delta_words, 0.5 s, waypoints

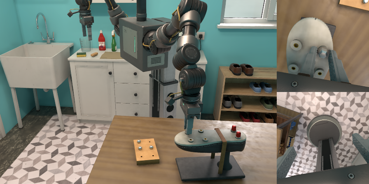R -310 327 1518, 0 100 0, -44 0 90, 110. L 183 540 828, -1 100 -1, -8 1 100, 24. Camera 726, -1 42 91, 100 1 0

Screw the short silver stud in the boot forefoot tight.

R right 0 L down 1 ccw 24 close 14
